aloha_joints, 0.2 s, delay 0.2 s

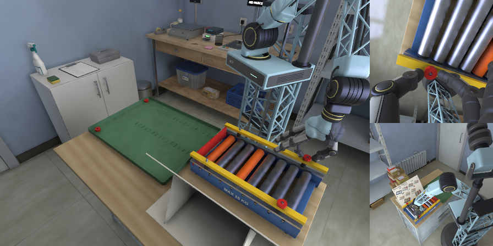R joints -94 39 -22 113 19 33 104, 212 576 134, 4 -4 -100, 71 -70 6, 26, tips 0 -27 175, 30 115 165, 0 23 177, -30 114 165. Torso joints 626. Base. Camera 860 931 715, -30 -74 -60, -93 38 0
[-1.641, 0.685, -0.382, 1.968, 0.340, 0.584, 1.821, 0.17, 0.000, -0.027, 0.175, 0.030, 0.115, 0.165, 0.000, 0.023, 0.177, -0.030, 0.114, 0.165, 0.626, 0.000, 0.000, 0.000]

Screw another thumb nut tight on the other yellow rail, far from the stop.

[-1.641, 0.685, -0.383, 1.968, 0.339, 0.583, 1.822, 0.21, 0.000, -0.030, 0.175, 0.030, 0.116, 0.164, 0.000, 0.026, 0.177, -0.030, 0.115, 0.164, 0.625, 0.000, 0.000, 0.000]
